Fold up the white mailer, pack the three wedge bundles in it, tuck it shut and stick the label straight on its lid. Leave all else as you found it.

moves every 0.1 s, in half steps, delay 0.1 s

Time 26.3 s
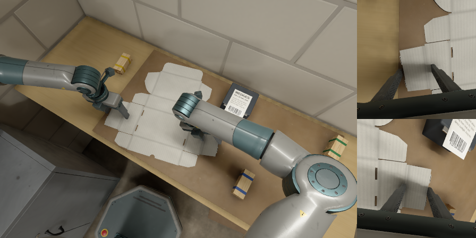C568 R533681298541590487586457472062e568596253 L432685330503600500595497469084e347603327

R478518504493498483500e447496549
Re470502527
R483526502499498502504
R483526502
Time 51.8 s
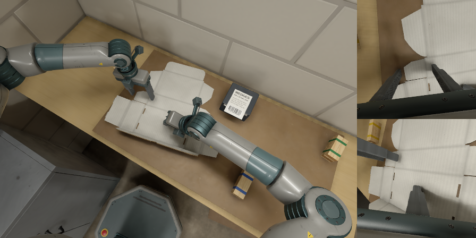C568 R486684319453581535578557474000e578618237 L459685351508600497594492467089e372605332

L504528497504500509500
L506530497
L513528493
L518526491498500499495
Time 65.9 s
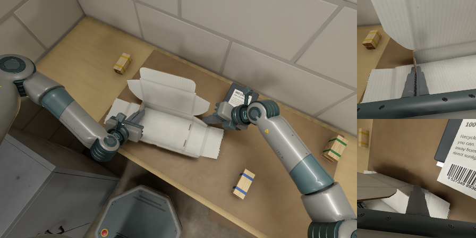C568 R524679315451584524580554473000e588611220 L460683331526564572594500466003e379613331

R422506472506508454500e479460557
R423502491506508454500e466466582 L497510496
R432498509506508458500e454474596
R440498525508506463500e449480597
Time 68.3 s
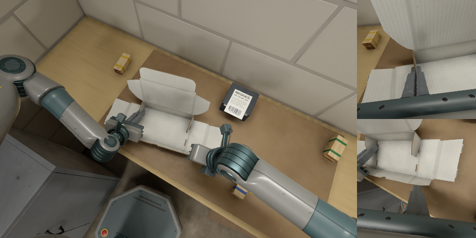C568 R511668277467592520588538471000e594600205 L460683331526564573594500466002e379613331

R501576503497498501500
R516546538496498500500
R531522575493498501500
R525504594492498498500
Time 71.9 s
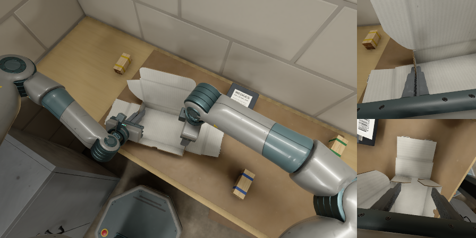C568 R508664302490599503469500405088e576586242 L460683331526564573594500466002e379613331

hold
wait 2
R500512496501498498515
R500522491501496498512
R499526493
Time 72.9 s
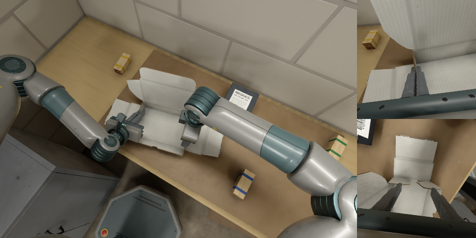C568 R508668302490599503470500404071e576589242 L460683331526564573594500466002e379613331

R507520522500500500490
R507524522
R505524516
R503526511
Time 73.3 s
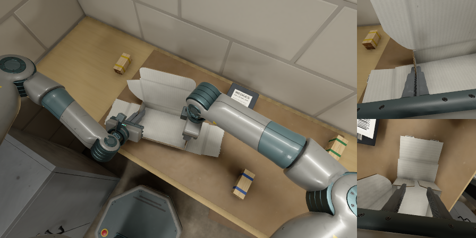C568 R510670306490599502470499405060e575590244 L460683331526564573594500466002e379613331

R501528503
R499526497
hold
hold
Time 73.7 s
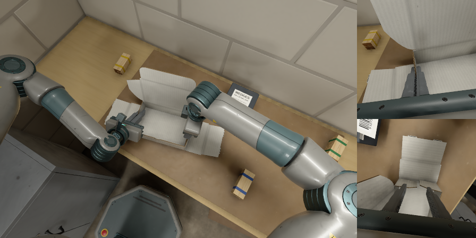C568 R510670307490599503470500404058e575591244 L460683331526564573594500466002e379613331

L504500493497502501520
L508492493493502501523
L512488490471502503500
L511484488448500504503
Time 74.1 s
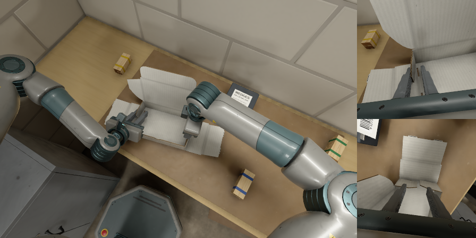C568 R510670307490599503470500404059e575591244 L461683331526566571594500466025e379613331

L508484484427500505500
L506482480418500504504
L507478479415502503500
L513476475419502503500
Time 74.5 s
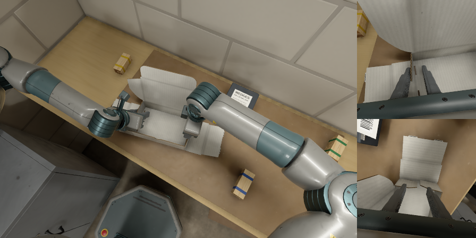C568 R510670307490599504470501405059e575591244 L462681329523588542594491468033e371604332

L529484470448500504500
L546498468481498506500
L558508481507498508500
L561508500516498508500
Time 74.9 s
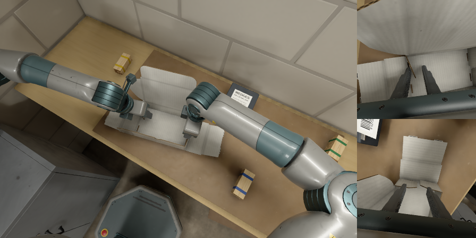C568 R510670307490599504470501405059e575591244 L468679324520596519595486471033e374599332

L558506524518498509500
L550502533514498507500
L534500529
L517498516
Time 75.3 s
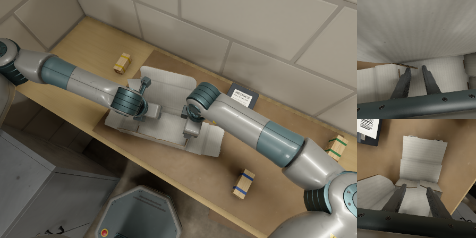C568 R510670307490599504470501405059e575591244 L476680328515595527595493471032e385599332

L487494491499500497500
L463486471492500494500
L444472464484502492500e421488504
Re498512504 L434454467481502490496e402478501
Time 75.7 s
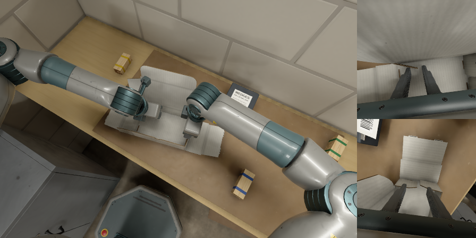C568 R510670307490599504470501405059e575591244 L472678326517596524595490471032e380598332

L432420480479504489500e392456495
L429396481477504488487e381450489
L418410454476504485500
L398446419474504482485
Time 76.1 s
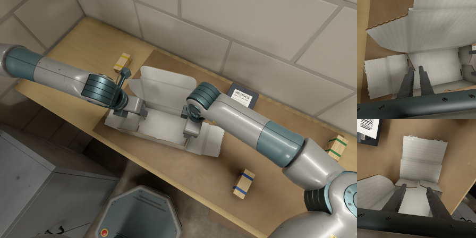C568 R510670307490599504470501405059e575591244 L463667323523596514594481471015e367593332

L386482390475506480500
L384508385475506478500
L412548410480504483500e377552455
L443588445
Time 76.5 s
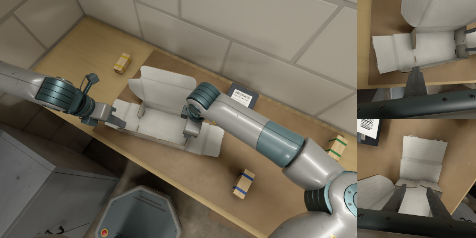C568 R510670307490599504470501405059e575590244 L445663307535594501590467472000e343594326

L474600473491502495500
L492590494
L506558531496502500500
L517530561494502503500
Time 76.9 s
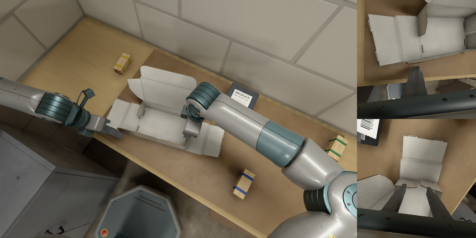C568 R510670307490599504470501405059e575591244 L441678302538592496589462473000e333604322

L535512575494502506500
L548504568494502511500e569488527
L564502550497502514500e594482536
L573500529497502519500
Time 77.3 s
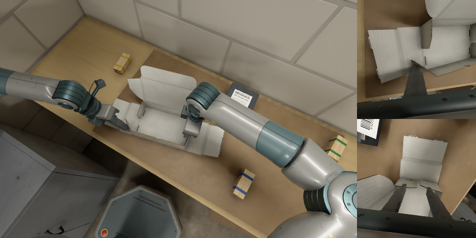C568 R510670307490599504470501405059e575591244 L446680313534594492590465473000e337606324

L572500509497502523500
L567498493498504526500
L560498477499504524500
L554498463498502521500
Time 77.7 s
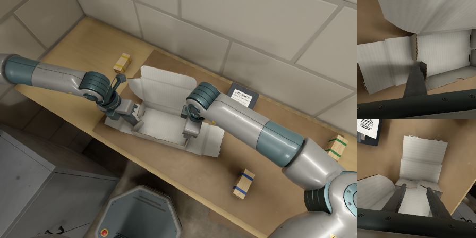C568 R510670307490599504470501405059e575590244 L457681315522597489593476472000e356602330

L541498449500502518500
L530498443499500515500
L517500455
L508500477
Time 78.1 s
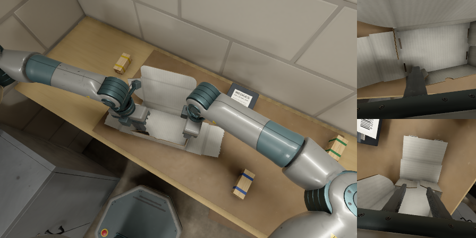C568 R510670307490599504470501405059e575590244 L463680308512599488595485471000e372601332

L493494514500500496500
L479488543501500489500
L463474557501498480500
L449458554503498477500
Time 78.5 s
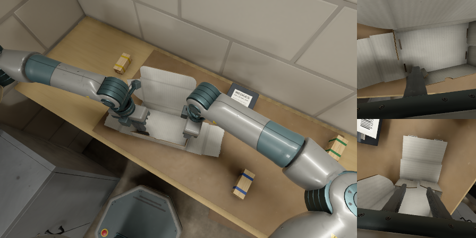C568 R510670307490599504471501404059e575590244 L461679311516598489594482472000e368600332

L442426542503498477500e379474481
Re498514504 L435406533502498479500e382458476
R499524493497500501500 L418422540501498485500
L393458552499500488500
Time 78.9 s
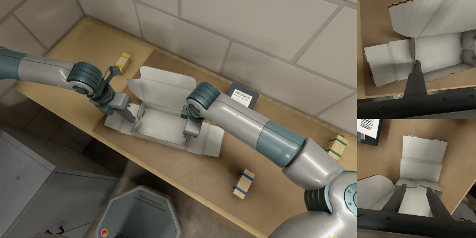C568 R510670307490599504471501404059e575590244 L453668317527596491592472472000e353597329

L376492563500500491500
L369512569499500493500
L377536562
L392556549499500497500
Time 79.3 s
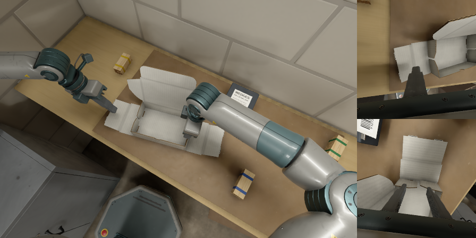C568 R510670307490599504471501404059e575590244 L431667328532594490590466472000e326598319

L420562537
L443558522
L469538511
hold
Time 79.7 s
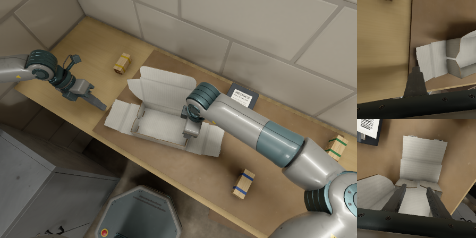C568 R510670307490599504471501404059e575590244 L420676333533594490590465472000e318602313

L496508500
Le505496503
hold
hold
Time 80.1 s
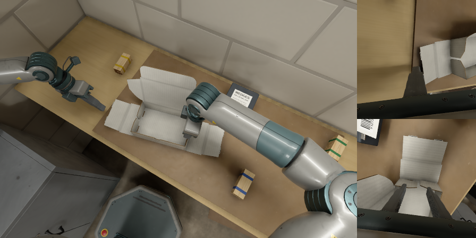C568 R510670307490599504471501404059e575590244 L419677333533594490590466472000e317602313

hold
L505522498
L509542496500498500500
L510548494
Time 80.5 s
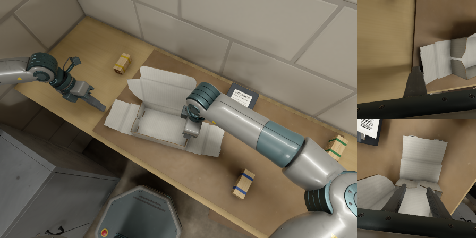C568 R510670307490599504471501404059e575590244 L420680333533594490590466473000e318603313

L510538494
L514520494
L522508493499500497500
L523496492494500486500
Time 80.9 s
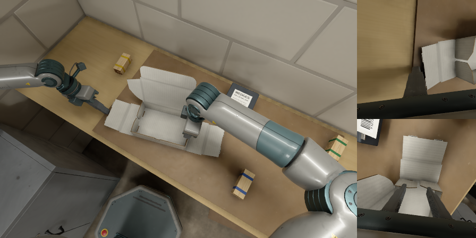C568 R510670307490599504471501404059e575590244 L421684332533594490590466473000e319605314

L523484492492500473500
L522474493491500466500
L526468493492500469500
L545470488494500477500
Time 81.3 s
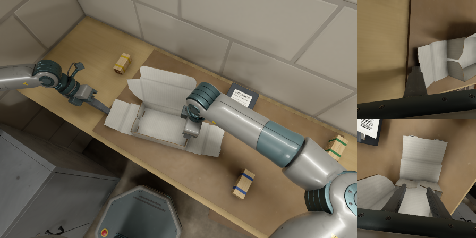C568 R510670307490599504471501404059e575590244 L424682331545588487585453475000e317607312

L564472482497500485500
L577472475496500486500e537504524
L582466473496498486510e539502525
L576452472505494487500e530490520
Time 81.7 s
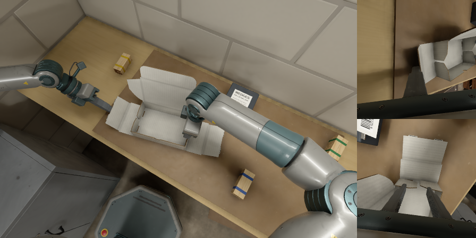C568 R510670307490599504471501404059e575590244 L434678328553583484580444476000e317608312

L571440472515486488512
L568440470526482489500
L568446470531478489510
L570468467532476490500
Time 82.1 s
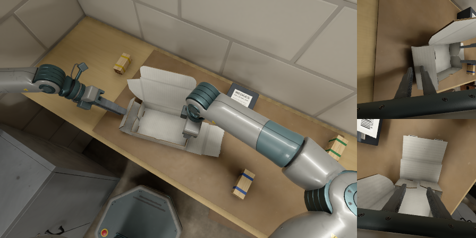C568 R510670307490599504471501404059e575590244 L444669325559581496578442477031e321606315

L572488466534476491503
L564508468536476492500
L555518473536476496505
L540520480534480509500
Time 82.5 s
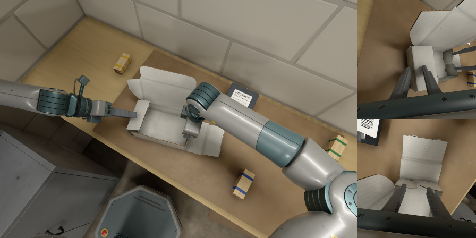C568 R510670307490599504471501404059e575590244 L456668320561576522579443476040e332612320

L528516485530486525500
L518518491528492537500
L513524493527494544500e642488543
L506530497527496548500e646484536
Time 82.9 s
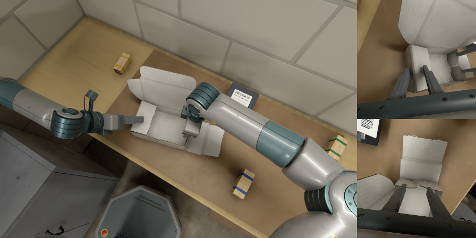C568 R510670307490599504471501404059e575590244 L459671318548580537588460474040e350615327

L504534497525496547500e643482528
L500540500520498547500e630486519
L496538503515498544494e613494510
L492534503512500538500e586496505
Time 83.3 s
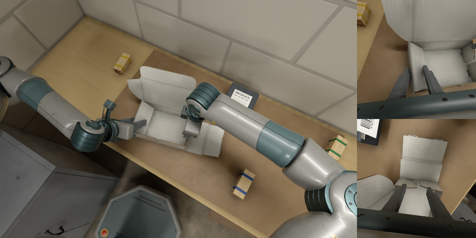C568 R510670307490599505471501404059e575590244 L460675317529584547595484472040e367612330

L489526503508500527487
L486520504505500516500
L486512504
hold
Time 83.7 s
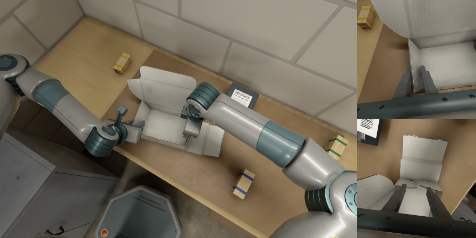C568 R510670307490599505471501404059e575590244 L458679318516585551596499471026e378612331

L488502505
hold
L492500503501500503487
hold
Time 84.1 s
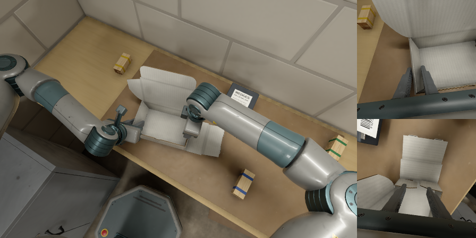C568 R510670307490599505471501404059e575590244 L458680318516585551596499471020e377612331

hold
hold
L495500502500498500492
L495500502500498500492
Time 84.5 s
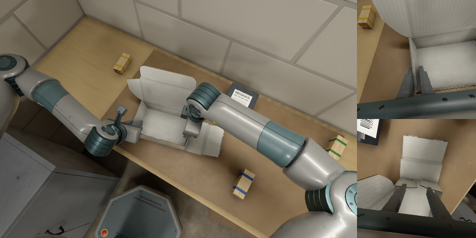C568 R510670307490599504471501404059e575590244 L457680318515585551596500471012e377612331

L500498500500500500494
L500498500499500502494
L500498500499500502495
L500498500500500500495
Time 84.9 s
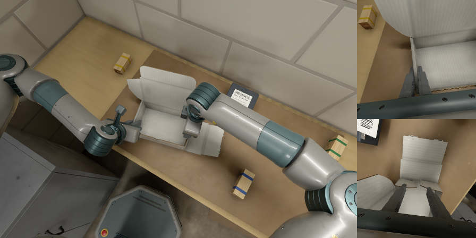C568 R510670307490599504471501404059e575590244 L457680318515585551596500471009e377612331

hold
hold
hold
hold
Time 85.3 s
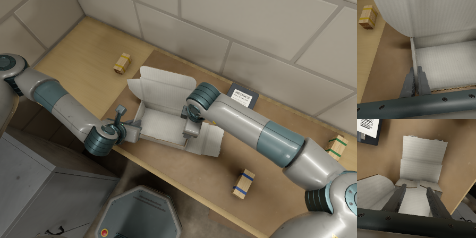C568 R510670307490599505471501404059e575590244 L456680318515585551596500471008e377612331

L503500499
hold
R499522493496500500495
R495494497496490498500
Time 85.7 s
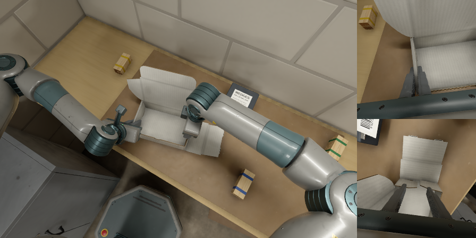C568 R510670307490599504471501404058e575590244 L456680318515585551596500471008e377612331

R488456501498476499481
R471438512499448497500
R454436523503418495484
R439454529504394493500
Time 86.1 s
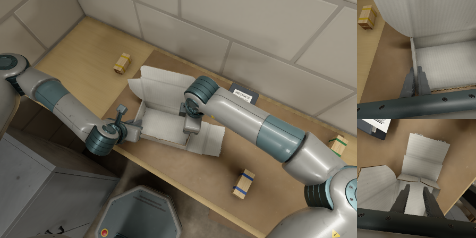C568 R508665308490600502487501401025e574588246 L457680319515585551596500472008e377612331

R432470534504384493486e437488568
R432476539504380493500e432486568
R429478540505380491493
R416482544504388493500
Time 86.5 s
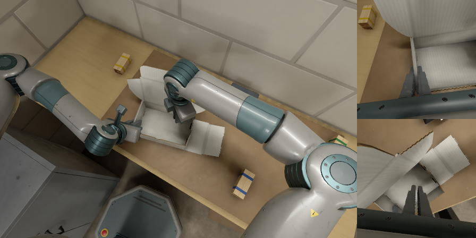C568 R496659315495600499555502417000e562584258 L457680319515585551596500471008e377612331

R395488549504400493500 L499498497
R376496554503418495500
R364502560505436496500
R365510558504450497500
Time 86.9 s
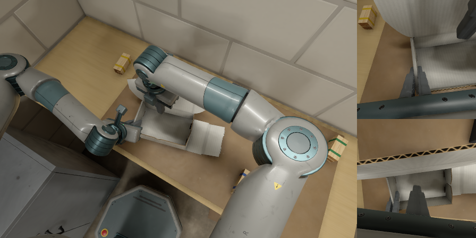C568 R478658323499600499588500453000e545584271 L457680318515585551596500472008e377612331

R375518552504460497500
R406530536503470499500
R444542520
R476546508
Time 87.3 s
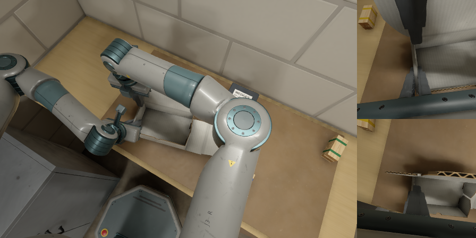C568 R462661330500600499595500470000e531586278 L457680319515585551596500471008e377612331

R495542502
R501534498
R501528498
R499522497
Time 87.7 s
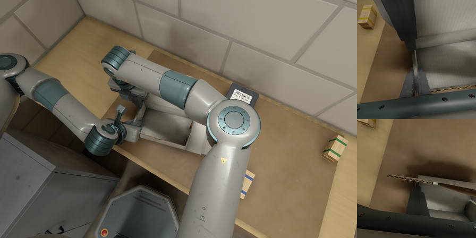C568 R460668331500600500596500471000e528591280 L457680318515585551596500471008e377612331

R499524497
hold
R501524498
hold
hold
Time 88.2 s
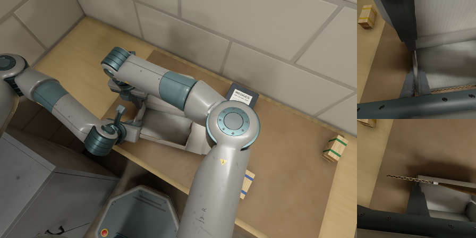C568 R460668331500600500596500472000e527591280 L457680318515585551596500471008e377612331

R501532498 L499498497500500500507
R501538498 L499500497
R501544498
R499548497 L499504497
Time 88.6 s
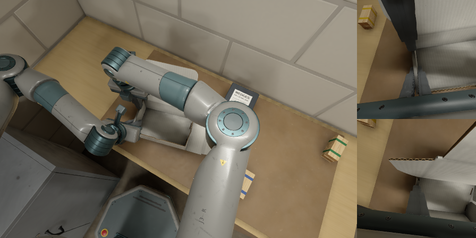C568 R460668331500600500596500472000e527592280 L457680318515585551596500472009e377612331

R499552497 L499506497
R499556497 L501508498
hold
L501508498
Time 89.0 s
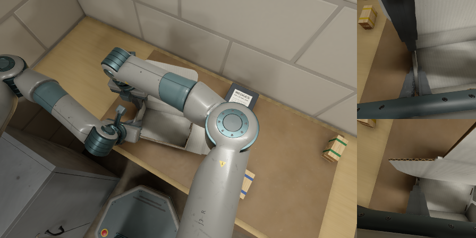C568 R460669331500600501596500472000e527592280 L457680318515585551596500472009e377612331

hold
hold
hold
hold
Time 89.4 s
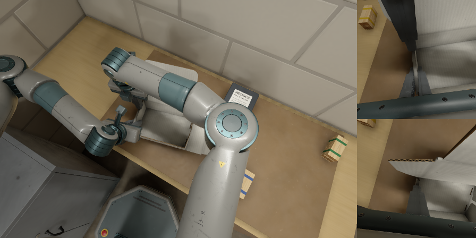C568 R460669331500600500596500472000e527592280 L457680318515585551596500472009e377612331

R499538497 L501502498500500500490
R499520497 L499496497
R499504497
R499490497
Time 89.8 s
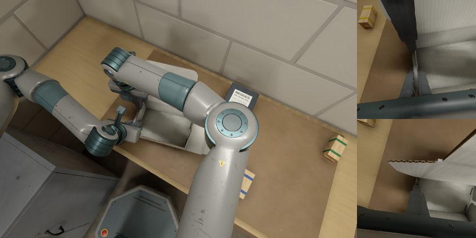C568 R460669331500600500596500472000e527592280 L457680318515585551596500472009e377612331

R499488497
R499488497
L500496496500500500500
R500494496
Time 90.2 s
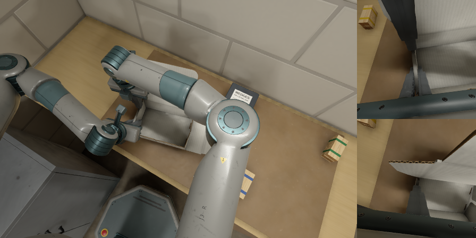C568 R460668331500600500596500471000e528591280 L456680319515585551596500472009e377612331

R500506496
R501516498e494506503
R501524498
R501522498
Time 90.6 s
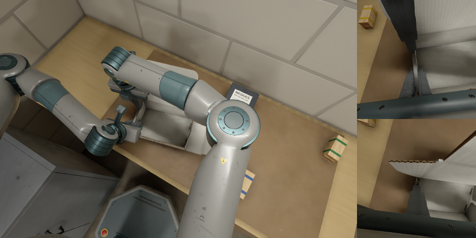C568 R460668331500600500596500471000e528591280 L457680318515585551596500472009e377612331

R501522498
hold
R501522498
hold
hold
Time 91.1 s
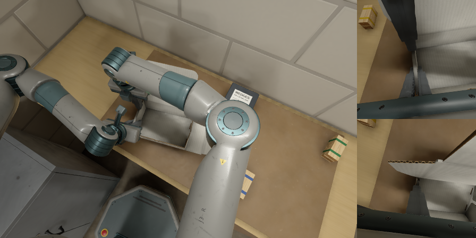C568 R460669331500600500596500471000e527591280 L457680318515585551596500472009e377612331

R501528498 L501496498500500500507
R501534498
R501540498 L501498498
R501546498 L501500498
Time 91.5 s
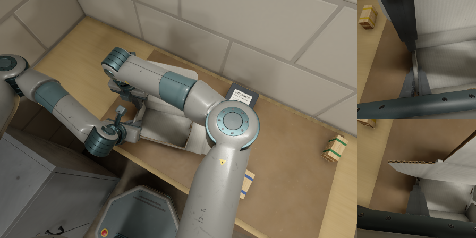C568 R460669331500600500596500471000e527591280 L457680318515585551596500472009e377612331

R501550498 L501504498
R501552498 L501506498
hold
R501552498
